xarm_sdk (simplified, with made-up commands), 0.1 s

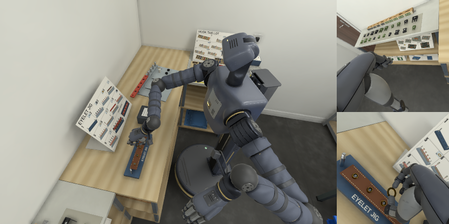R 547 36 101, -1 0 -100, 99 -13 -1, 9, tips 17 29 107, 18 63 108, 6 44 69, -10 41 61, -21 40 55. L 327 442 316, 0 0 -100, -97 -26 0, 96, tips 15 12 123, 21 -106 124, 4 -106 125, -13 -107 122, -28 -104 102. Base. Camera 475 560 990, -13 -64 -76, -98 17 2
right.set_servo_cartesian([546.6, 35.5, 101.4, -179.7, 0.1, 82.7])
right.set_gripper_position(79)
right.move_thumb(17.4, 29.4, 106.9)
right.move_index(18.2, 63.0, 108.0)
right.move_middle(6.4, 43.6, 68.7)
right.move_ring(-9.6, 41.0, 61.0)
right.move_little(-21.4, 39.9, 55.4)
left.set_servo_cartesian([327.5, 442.0, 315.8, 179.9, 0.1, -75.1])
left.set_gripper_position(850)
left.move_thumb(15.1, 12.0, 123.1)
left.move_index(21.1, -105.7, 124.2)
left.move_middle(4.0, -106.2, 125.3)
left.move_ring(-12.6, -106.9, 121.5)
left.move_little(-28.2, -104.4, 102.2)
base.move(0.0, 0.0, 0.0)

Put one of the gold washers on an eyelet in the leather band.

right.set_servo_cartesian([562.2, 82.2, 95.3, -180.1, -0.1, 84.2])
right.set_gripper_position(49)
right.move_thumb(17.4, 31.6, 106.0)
right.move_index(18.6, 60.5, 107.0)
right.move_middle(6.3, 43.6, 68.6)
right.move_ring(-9.8, 40.3, 61.3)
right.move_little(-21.2, 39.9, 55.4)
left.set_servo_cartesian([327.4, 441.9, 315.9, 179.9, 0.1, -75.1])
base.move(0.0, -0.1, 0.0)
